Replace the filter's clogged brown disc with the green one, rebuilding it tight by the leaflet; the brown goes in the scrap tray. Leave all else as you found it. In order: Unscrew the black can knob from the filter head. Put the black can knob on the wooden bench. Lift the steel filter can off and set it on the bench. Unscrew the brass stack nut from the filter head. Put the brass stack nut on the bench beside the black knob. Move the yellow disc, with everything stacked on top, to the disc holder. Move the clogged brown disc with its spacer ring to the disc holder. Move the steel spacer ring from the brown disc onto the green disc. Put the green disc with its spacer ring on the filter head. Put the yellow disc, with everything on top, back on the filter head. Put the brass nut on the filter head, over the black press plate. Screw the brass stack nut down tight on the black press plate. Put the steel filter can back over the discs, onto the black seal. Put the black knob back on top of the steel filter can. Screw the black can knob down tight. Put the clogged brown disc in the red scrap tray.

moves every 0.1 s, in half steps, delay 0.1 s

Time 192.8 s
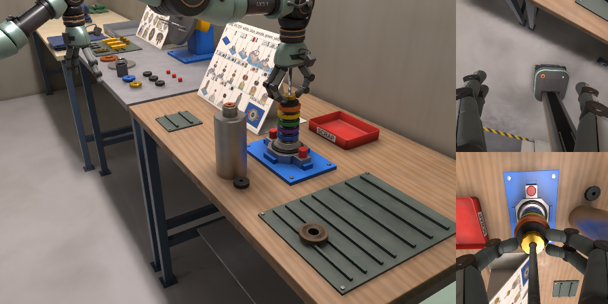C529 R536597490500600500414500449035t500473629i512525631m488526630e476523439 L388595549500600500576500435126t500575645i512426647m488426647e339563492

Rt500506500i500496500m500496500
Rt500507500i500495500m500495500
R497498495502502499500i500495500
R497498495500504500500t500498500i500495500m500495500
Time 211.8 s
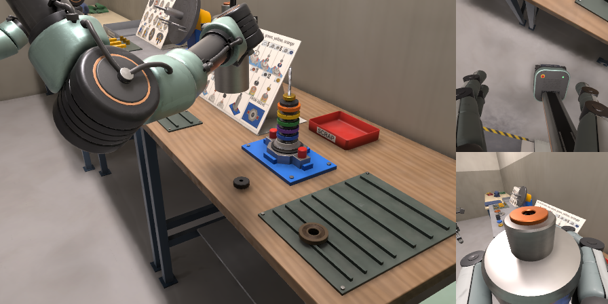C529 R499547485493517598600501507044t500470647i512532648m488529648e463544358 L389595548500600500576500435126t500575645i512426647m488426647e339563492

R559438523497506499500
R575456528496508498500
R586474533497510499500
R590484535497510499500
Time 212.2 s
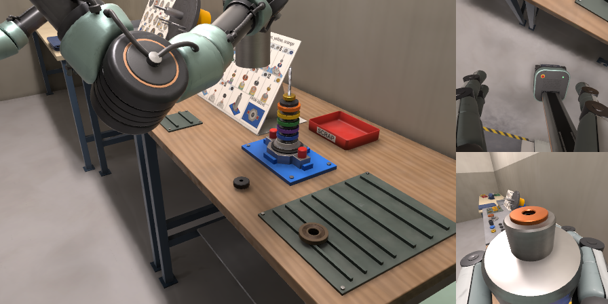C529 R514536490498517599600500502044t500470647i512532648m488529648e471541365 L389595549500600500576500435126t500575645i512426647m488426647e339563492

R583492533497508499500
R572494528499508498500
R555504520
R533512513496504498500
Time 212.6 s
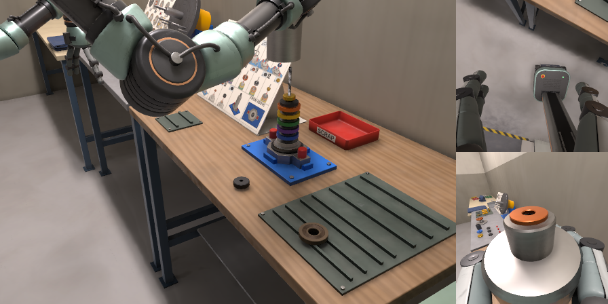C529 R532537497504516599600501496044t500470647i512532648m488529648e474544382 L389595549500600500576500435126t500575645i512426647m488426647e339563492

R513516505496504498500
R500514500
R495506496
hold
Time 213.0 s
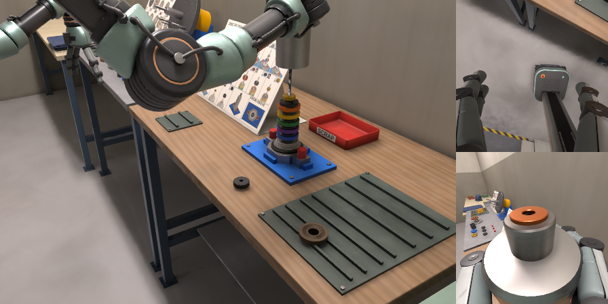C529 R536542499505516599600500495044t500470647i512532648m488529648e475545388 L389595549500600500576500435126t500575645i512426647m488426647e339563492

hold
R494492499496500501500
hold
R494490499494500499500
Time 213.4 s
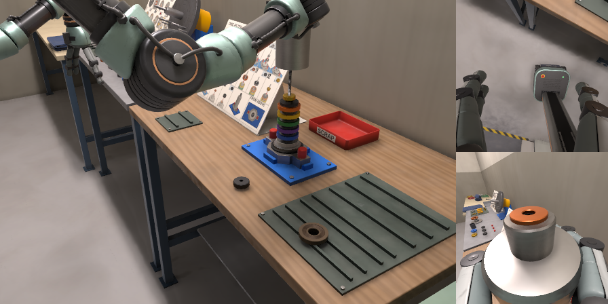C529 R536542499505517598600500495044t500470647i512532648m488529648e474545388 L389595549500600500576500435126t500575645i512426647m488426647e339563492

hold
hold
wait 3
R493490497
hold
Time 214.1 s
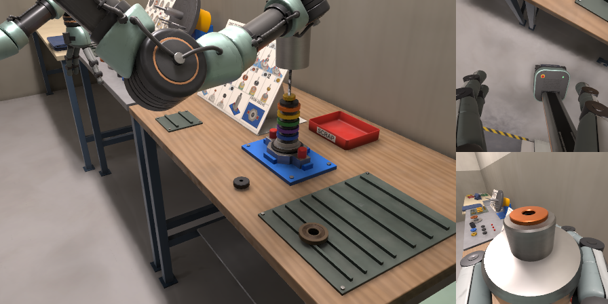C529 R536542499505518598600500495044t500470647i512532648m488529648e475545388 L389595549500600500576500435126t500575645i512426647m488426647e339563492

hold
R493492497
hold
R493496497
R493504497
R493518500498500501500
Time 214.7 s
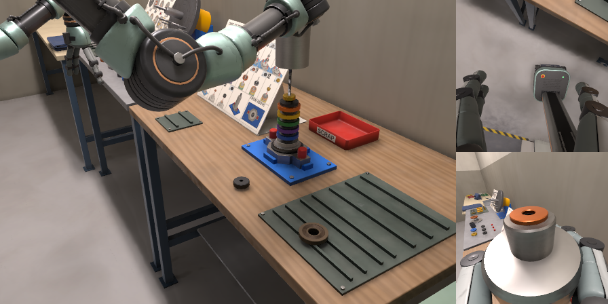C529 R536542499505518598600500495044t500470647i512532648m488529648e475545388 L389595549500600500576500435126t500575645i512426647m488426647e339563492

R493534500
R493552500
R494564499
R494572499
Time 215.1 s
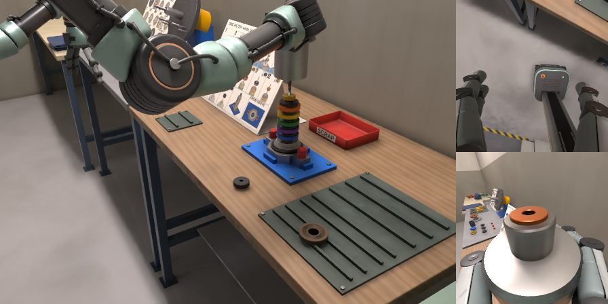C529 R536550499505517598600501495044t500470647i512532648m488529648e472547389 L389595549500600500576500435126t500575645i512426647m488426647e339563492

R494574499
R493574497
R493572497
R494560499
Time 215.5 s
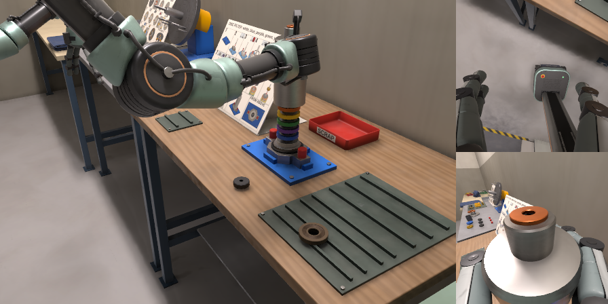C529 R536568499505517598600501494044t500470647i512532648m488529648e469550393 L389595549500600500576500435126t500575645i512426647m488426647e339563492

R494546499
R496532498
R493522497
R493514497
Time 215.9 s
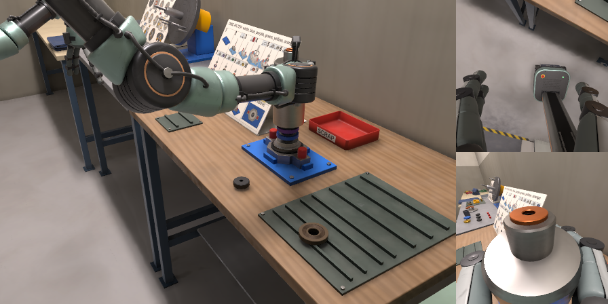C529 R536580499505517598600501494044t500470647i512532648m488529648e468551398 L389595549500600500576500435126t500575645i512426647m488426647e339563492

R496510498
R496504498
hold
hold
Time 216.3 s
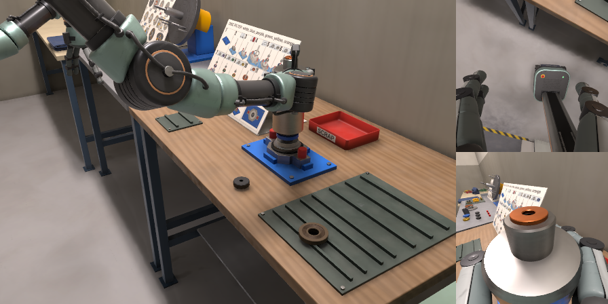C529 R535584499505517598600501495044t500470647i512532648m488529648e468550400 L389595549500600500576500435126t500575645i512426647m488426647e339563492

R496492498
hold
R496496498
R496502498
R494508499
R494512499
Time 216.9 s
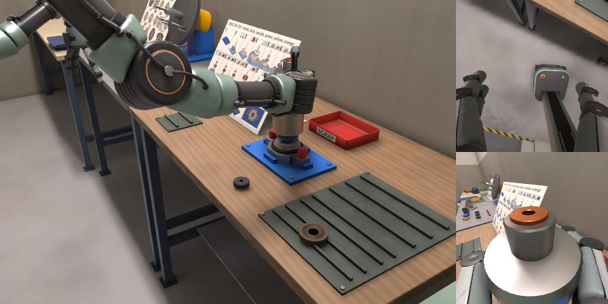C529 R536585499505517598600501495044t500470647i512532648m488529648e468550400 L389595549500600500576500435126t500575645i512426647m488426647e339563492

R494514499
R494514499
R496514498
R496516498
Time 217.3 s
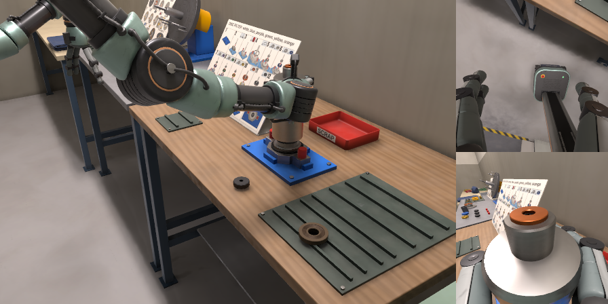C529 R535590499505517598600501495044t500470647i512532648m488529648e468550403 L389595549500600500576500435126t500575645i512426647m488426647e339563492

R496518498
R494514499
R496508498
R496506498
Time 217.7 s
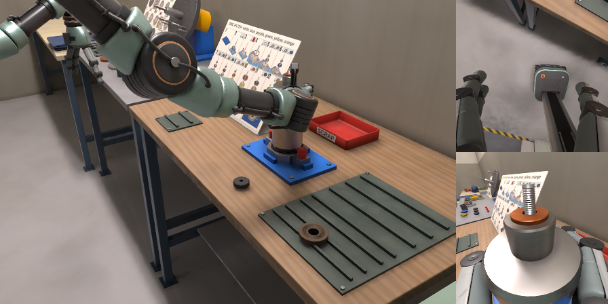C529 R535594499505517598600501495044t500470647i512532648m488529648e470548406 L389595549500600500576500435126t500575645i512426647m488426647e339563492

R494502499
hold
hold
Rt500510497i500507500m500506500
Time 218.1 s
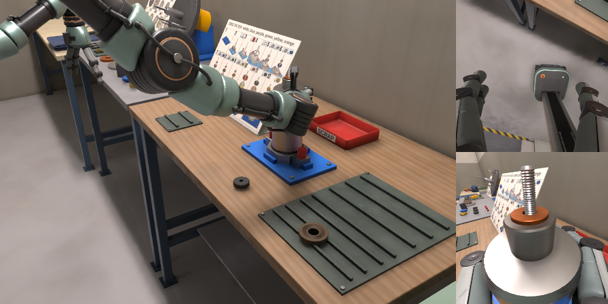C529 R535596499505517598600500495044t500470647i512532648m488529648e470547408 L389595549500600500576500435126t500575645i512426647m488426647e339563492

Rt500474499i500524499m500524500
Rt500470498i500524499m500524500
Rt500470497i500524497m500524498
R496506498500500500500t500481497i500522495m500519497
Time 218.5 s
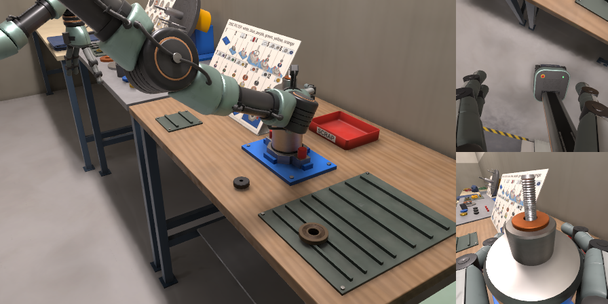C529 R535595499505517598600500495088t500447646i512554648m488550649e470547408 L388595548500600500576500435126t500575645i512426647m488426647e339563492

Rt500492500i500511499m500511499
Rt500497502m500507500
Rt500497501i500498501
Rt500498501i500497501m500501500
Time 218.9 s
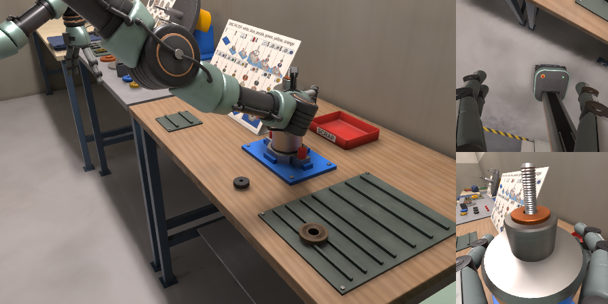C529 R535596500505517598600501495116t500434645i512568646m488565647e471546410 L389595549500600500576500435126t500575645i512426647m488426647e339563492

Rt500499500
hold
hold
hold
hold
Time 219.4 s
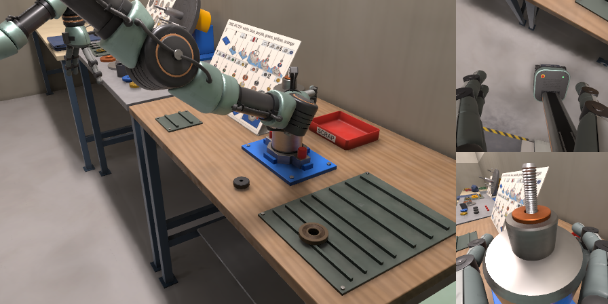C529 R535596499505517598600501495116t500433646i512566647m488566647e471546409 L388595548500600500576500435126t500575645i512426647m488426647e339563492

R499498498
R499498498
R499496498
hold
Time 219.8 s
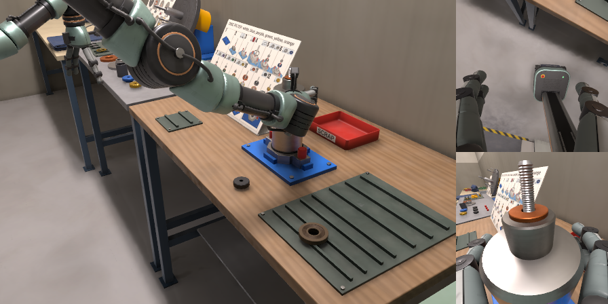C529 R536597499505517598600501495116t500433646i512566647m488566647e472546410 L388595549500600500576500435126t500575645i512426647m488426647e339563492

hold
R497496488t500507500i500492500m500494500
R497496471t500512500i500488500m500489500
R495496443i500488500
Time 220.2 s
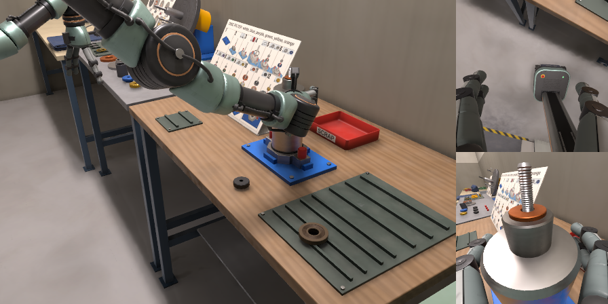C529 R536597498505517598600501495108t500437646i512562647m488562647e472546409 L388595549500600500576500435126t500575645i512426647m488426647e339563492

R493492422t500507500i500488500m500490500
R492492406t500505500i500488499m500490499
R492492404t500505499i500488495m500490499
R491496412496498491500t500506500i500488490m500489495
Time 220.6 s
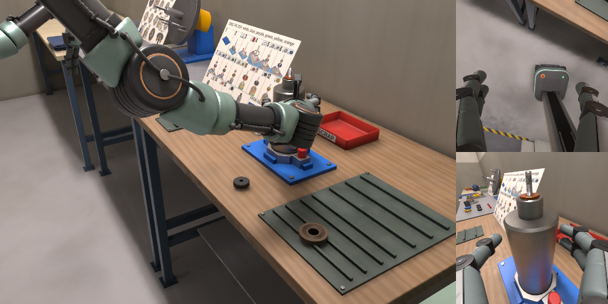C529 R535596481505518598600501495084t500447646i512546646m488549647e468551394 L388595548500600500576500435126t500575645i512426647m488426647e339563492

R487498429491496480500t500508500i500494494m500488489
R481500450481490462500t500509496i500496493m500494493
R476502473473484446500t500509493i500497495m500496494
R473504485466478433500t500509489m500497495
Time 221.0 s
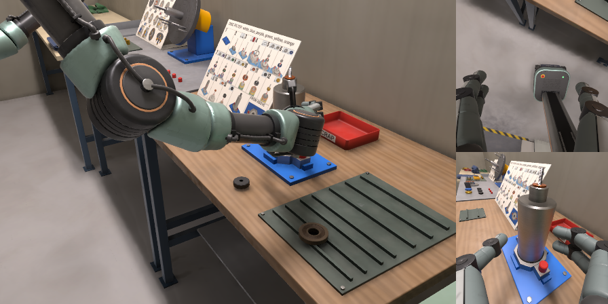C529 R532596468505527596598480501063t500457644i512536637m488537638e465550377 L389595548500600500576500435126t500575645i512426647m488426647e339563492

R472506488464472430500t500505493
R472506490463466431500t500503495i500500499
R473506492462462434500t500502497m500501500
R473506492463458436500t500502502i500497499m500497499
